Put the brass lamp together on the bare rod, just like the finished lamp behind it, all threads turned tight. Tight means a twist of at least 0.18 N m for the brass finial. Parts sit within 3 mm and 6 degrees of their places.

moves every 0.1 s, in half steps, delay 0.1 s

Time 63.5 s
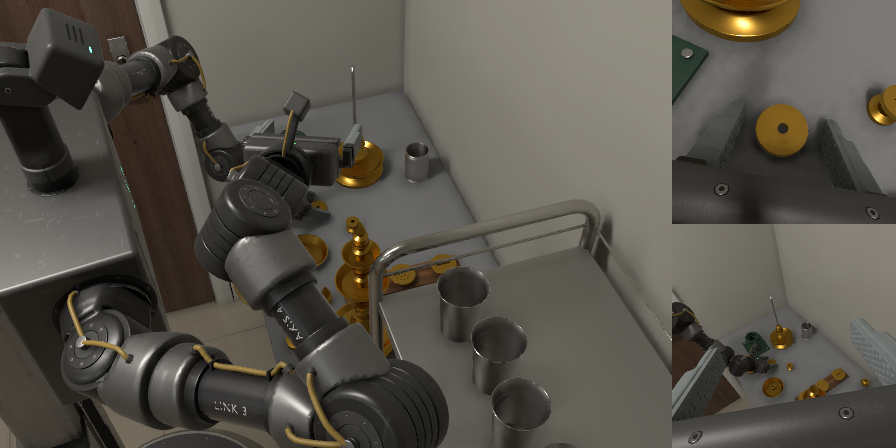C548 R483671450520535591598495480110e501666339 L475835571563569535548500412066e401739584

L500500500498500499460
L500500500500498500460
L500500500500498500460
L498500499500500500490
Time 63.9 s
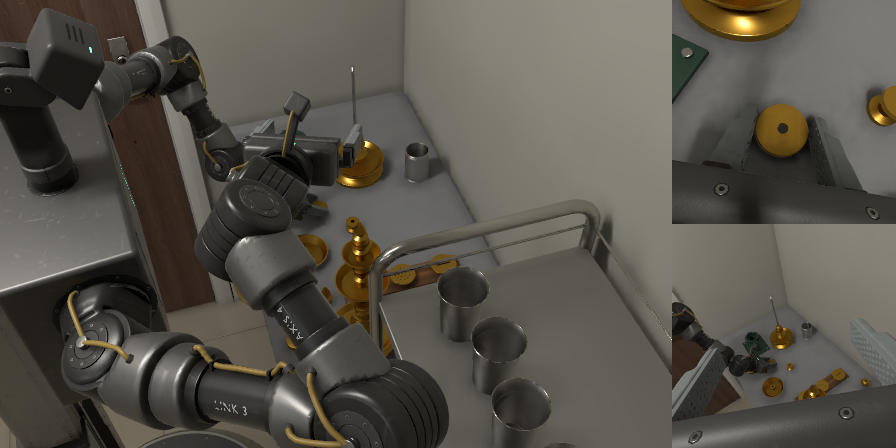C548 R484671450520535591598495480110e501666339 L475835571563569535549500413045e401739584

L500500500500500500490
L500500500500500500490
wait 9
L499476502
L499448502
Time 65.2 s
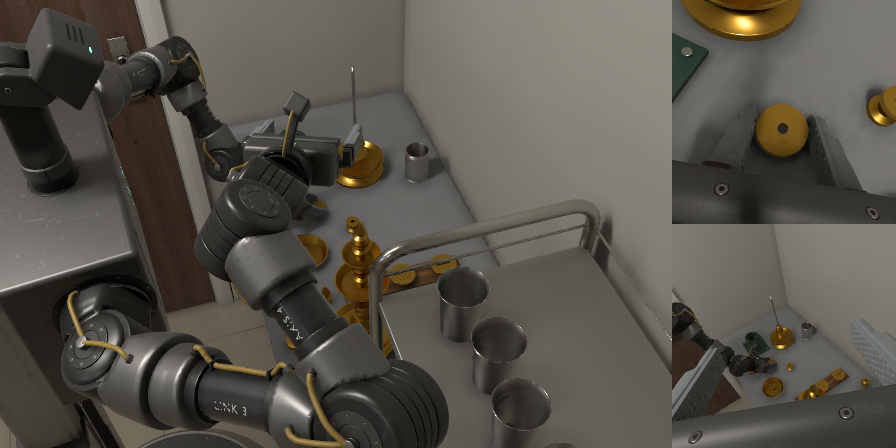C548 R484671450520535591598495480110e501666339 L475834571563569535549500413045e401738584

L502416504
L502400504500502500500e473436530
L505390508e468430530
L507388511500504500500e466430526
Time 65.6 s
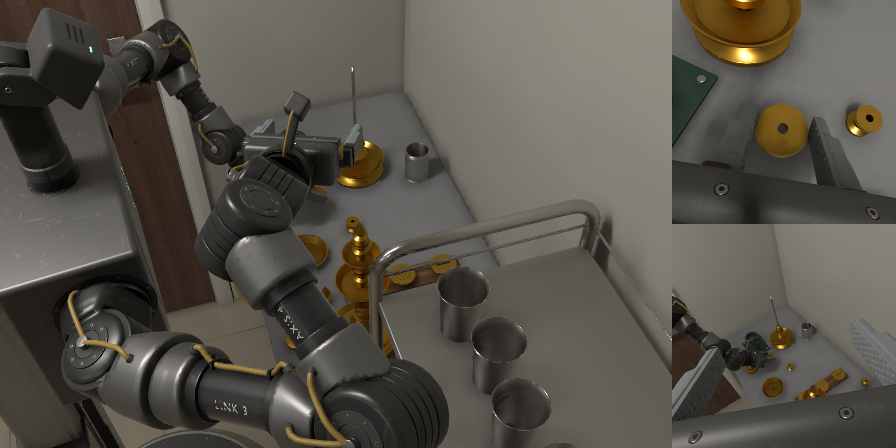C548 R484671450520535591598495480110e501666339 L475819571564569535548499412045e395727590

L510386515e466432522
L510388518e473432519
L512388519500502500500e480432514
L513390522
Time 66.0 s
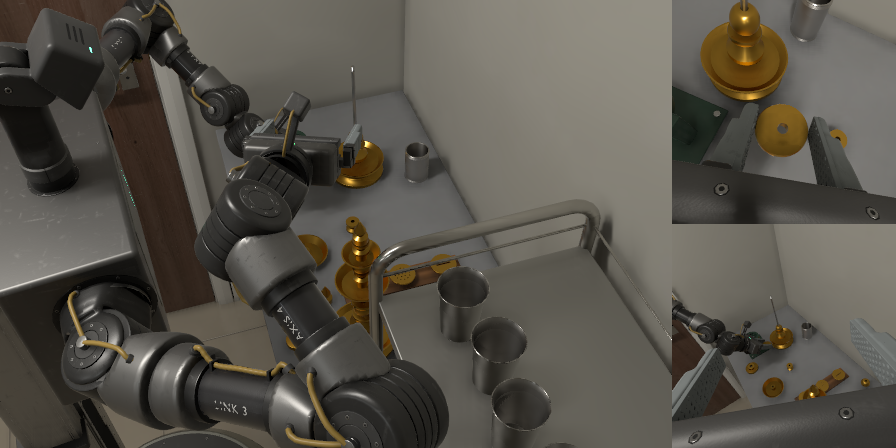C548 R484671450520535591598495480110e501666339 L477796574564569533547499411045e389713594

L516392524
L519390527
L521392531500498500500
L524392535
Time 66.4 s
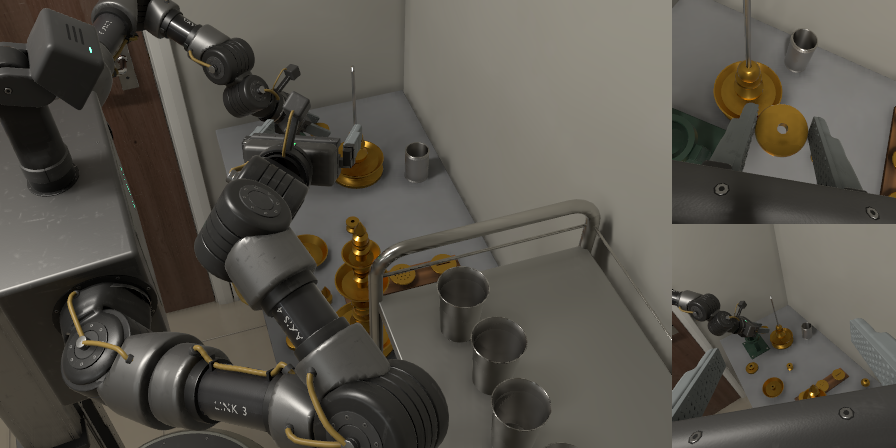C548 R484671450520535591598495480110e501666339 L480775579565569533546499411045e387702595

L526396539502496501500e509444496
L530400543
L537408552500496500500
L545422561500496500500
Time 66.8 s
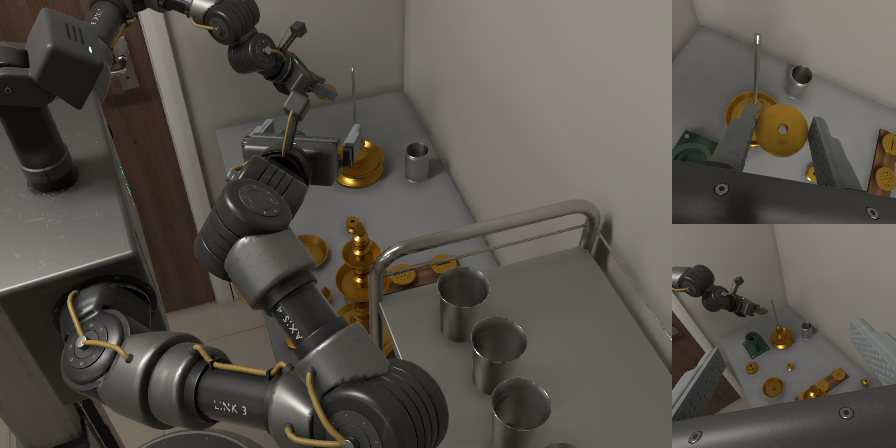C548 R484671450520535591598495480110e501666339 L485754587564569534547500412045e389692595

L552454570500496500500
L555486572
L544514559501498498500
L529530538501498498500
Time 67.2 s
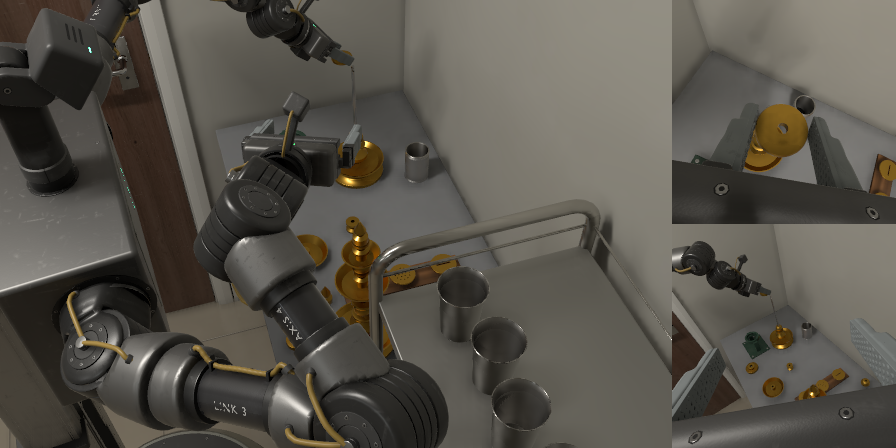C548 R484671450520535591598495480110e501666338 L496747600563569535549500413045e394691594

L513536517
L503534506
L500522500
hold
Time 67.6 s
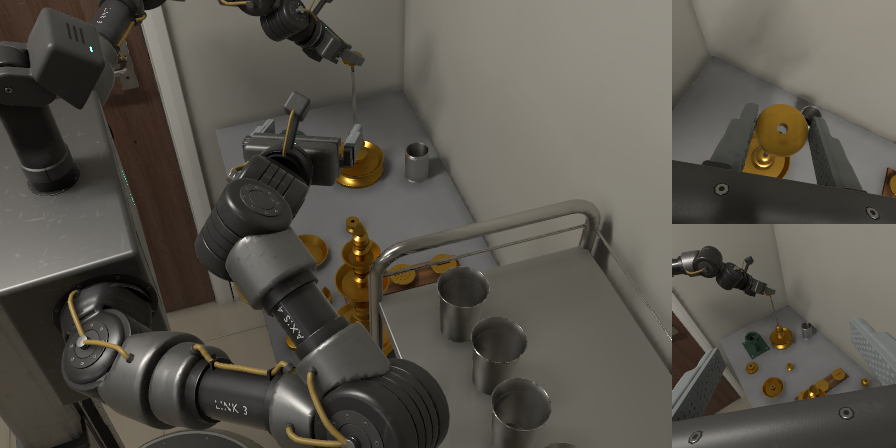C548 R484671450520535591598495480110e501666339 L498753604563569536550500413045e395694594

hold
hold
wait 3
L498498499
hold
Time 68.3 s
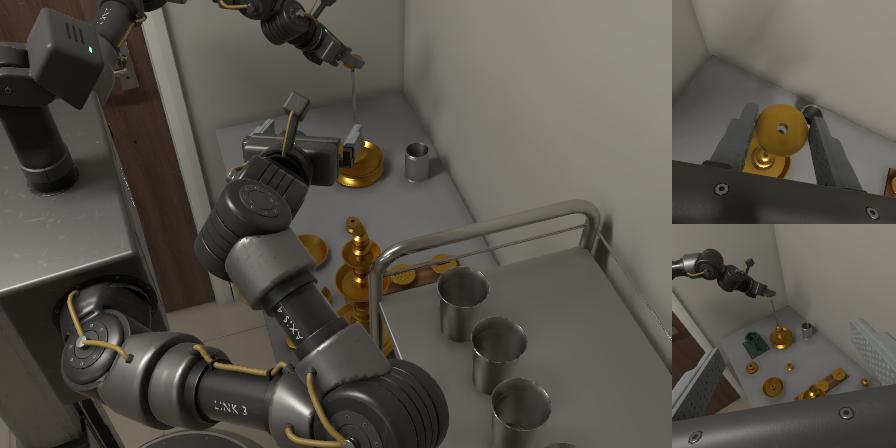C548 R484671450520535591598495480110e501666339 L498754604563569536550500413045e395695594

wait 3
L501500498
L501502498
L501506498
L501510498
L500512500
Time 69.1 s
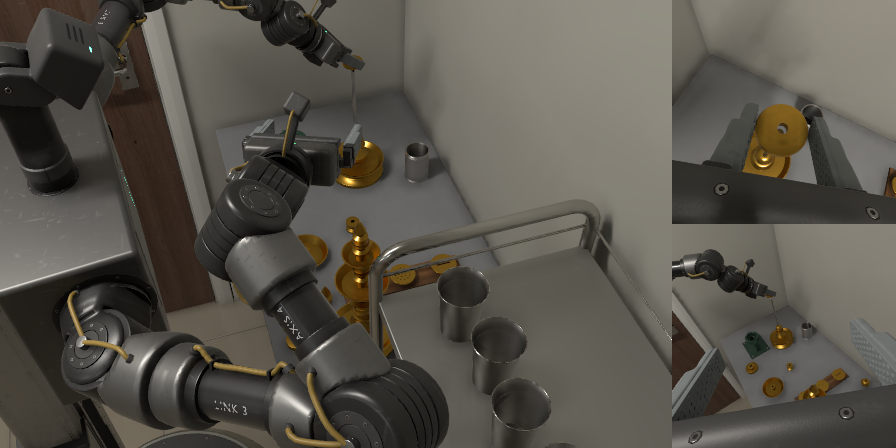C548 R484671450520535591598495480110e501666339 L499755604563569536550499413045e395695594

L500510500e504496500
L498510499
L501506498
hold
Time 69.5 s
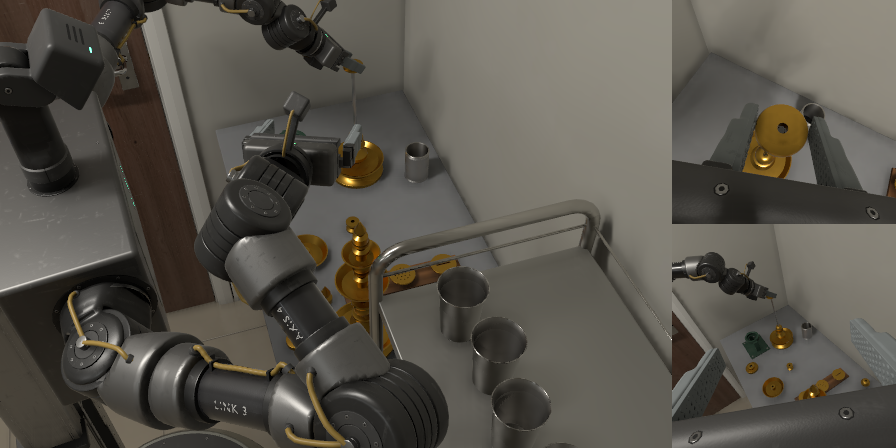C548 R484671450520535591598495480110e501666339 L499757604563569536550500413045e395695594

hold
hold
L498526499
L498556499
L500584500
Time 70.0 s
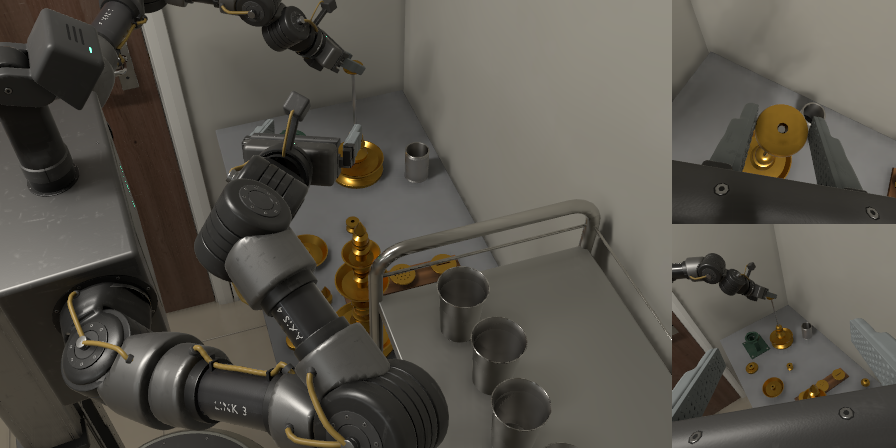C548 R483671450520535591598495480110e501666339 L498762604563569536550500413045e396697594

L500598500
L500606500
L498604499
L498598499e521542492
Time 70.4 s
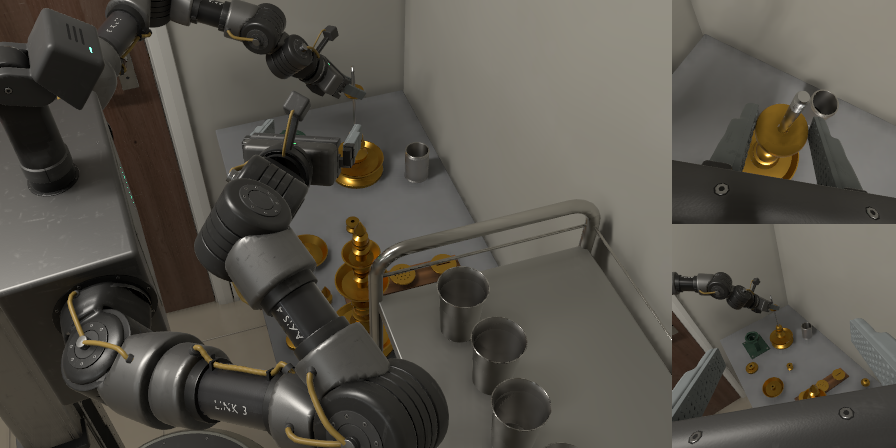C548 R484671450520535591598495480110e501666339 L499782604563569536550500413045e399707593

L498592499
L500578500
L498566499
L498550499
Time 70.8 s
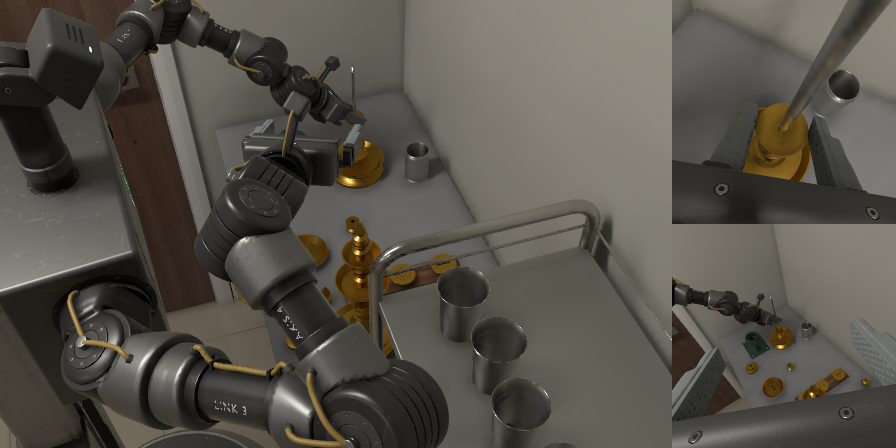C548 R484671450520535591598495480110e501666339 L499799604563569536550499413045e403715591

L498536499500500500519
L498518499
hold
L500500500
